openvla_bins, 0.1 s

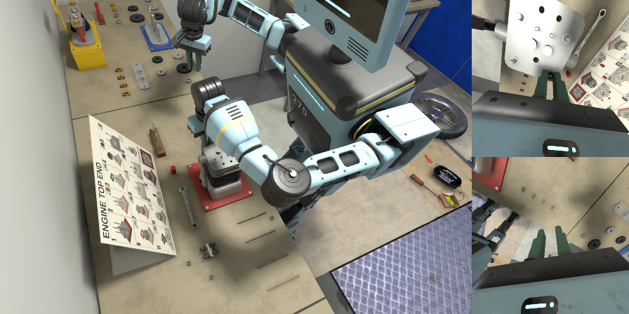R -150 -329 1016, -8 59 80, -93 -34 16, 21. L -92 -50 903, -9 58 81, -84 40 -37, 12. Base. Camera 920, 8 -59 -81

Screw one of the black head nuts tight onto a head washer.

128 128 128 128 128 128 49 128 128 128 123 155 163 0 128 128 128
